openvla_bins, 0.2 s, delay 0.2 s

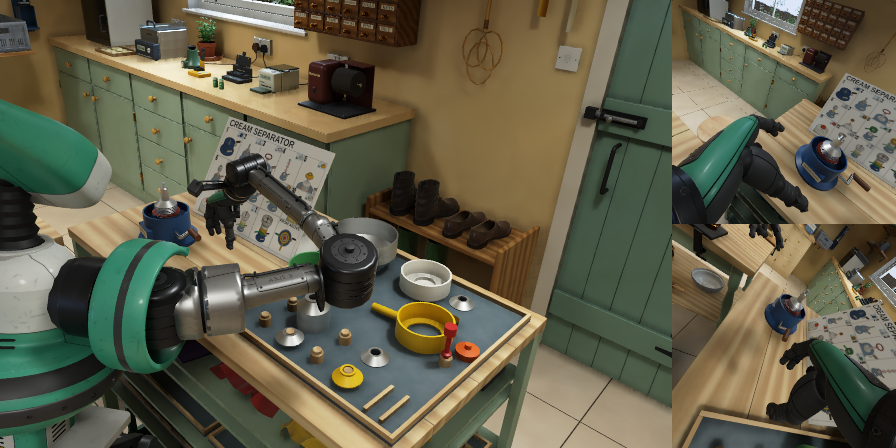R -257 28 1251, -4 89 45, -57 -40 72, 62, tips 15 8 124, 24 85 125, 6 85 126, -10 40 66, -22 39 60. L -633 -91 1366, 79 49 37, 14 45 -88, 96, tips 15 12 123, 23 -106 124, 6 -106 125, -10 -40 66, -21 -39 60. Base. Camera 738, 5 -89 -45

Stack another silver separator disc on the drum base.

150 151 109 129 113 121 164 128 128 128 128 128 128 128 128 128 128 128 128 128 128 128 128 128 128 128 128 128 255 128 128 128 128 128 128 128 128 128 128 128 128 128 128 128 128 128 128
